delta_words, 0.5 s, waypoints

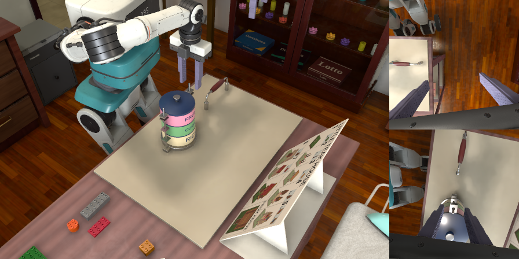R -15 787 959, -1 100 0, 82 0 -57, 50. L 247 707 1316, 0 100 0, 45 0 89, 128. Camera 1010, 0 73 68, 100 0 0

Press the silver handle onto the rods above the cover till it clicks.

R right 103 down 87 away 147 cw 2 tipright 1 L right 0 tipaway 0
